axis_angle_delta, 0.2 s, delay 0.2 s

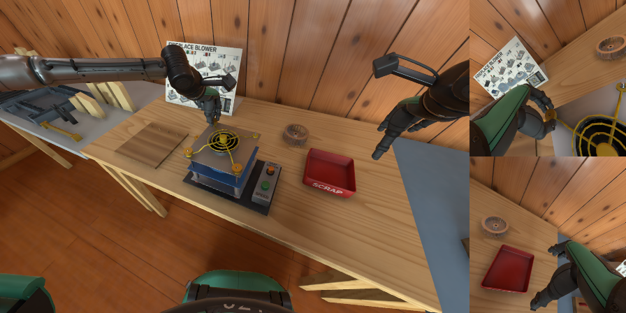R 441 -323 221, 0 0 -100, 82 -57 0, 96, tips 15 -12 123, 21 106 124, 4 106 125, -13 107 122, -28 104 102. L 575 111 167, 0 0 -100, -98 18 0, 18, tips 15 -30 124, 24 -63 125, 5 -63 125, -9 -40 58, -21 -40 53. Base. Head 4 41. Camera 143 6 481, 65 5 -75, 7 -100 -1

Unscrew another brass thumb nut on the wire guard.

right position: 0.0 0.0 0.0
left position: 0.1 0.0 0.1; rotation: -0.01 0.00 1.00 50.8; gripper: 0.3; thumb: 0.1 -1.3 -0.4; index: -0.2 0.9 -0.3; middle: 0.0 0.6 -0.2; ring: -0.1 -0.1 -0.1; little: 0.0 0.0 0.0
base: 0.0 0.0 0.0
